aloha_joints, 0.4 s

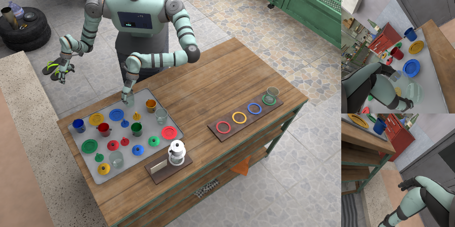R joints 14 22 21 137 65 -133 67, 425 -368 793, 0 0 -100, 94 -33 0, 81, tips 13 -10 103, 18 89 104, 3 90 105. L joints 88 43 -67 104 75 -89 92, 574 27 845, 0 0 -100, -96 27 0, 56, tips 12 -5 104, 18 -74 105, 3 -73 105. Torso joints 146. Base. Camera 1421 345 1961, -57 -6 -82, -11 99 0
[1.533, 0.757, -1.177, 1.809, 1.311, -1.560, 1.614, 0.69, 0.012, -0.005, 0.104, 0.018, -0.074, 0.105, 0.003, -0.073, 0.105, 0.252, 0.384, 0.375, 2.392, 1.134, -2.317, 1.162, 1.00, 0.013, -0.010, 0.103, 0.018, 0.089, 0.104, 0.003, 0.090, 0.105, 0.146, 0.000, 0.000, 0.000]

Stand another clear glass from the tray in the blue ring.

[1.569, 1.013, -1.112, 1.966, 1.485, -1.654, 1.699, 0.51, 0.014, -0.028, 0.102, 0.017, -0.058, 0.104, 0.004, -0.064, 0.104, 0.252, 0.384, 0.374, 2.392, 1.132, -2.316, 1.162, 1.00, 0.013, -0.010, 0.103, 0.018, 0.089, 0.104, 0.003, 0.090, 0.105, 0.146, 0.000, 0.000, 0.000]
